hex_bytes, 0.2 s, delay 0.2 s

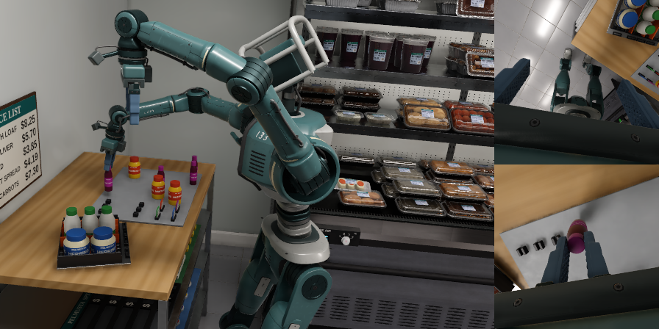R -473 714 1797, -20 98 3, 16 0 99, 20. L -253 330 1192, 0 100 0, -28 0 96, 110. Base. Camera 850, 3 35 94, 100 -7 0

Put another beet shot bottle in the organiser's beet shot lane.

7CB5A07A782780171CD95800800800800800800000800800800
